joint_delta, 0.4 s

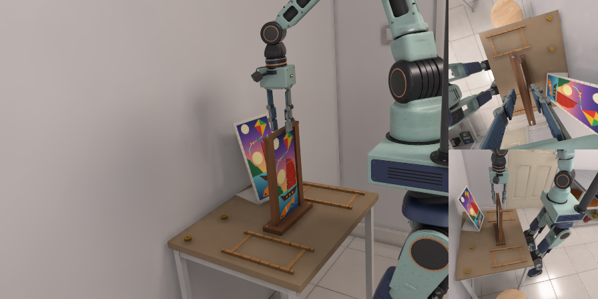R joints 43 19 51 119 -18 51 -73, 428 8 333, 0 0 -100, 100 1 0, 39. Torso joints 419. Base. Camera -257 1105 703, 61 -72 -32, -78 -61 -12

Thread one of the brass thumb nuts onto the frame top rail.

R457526496410494570520500
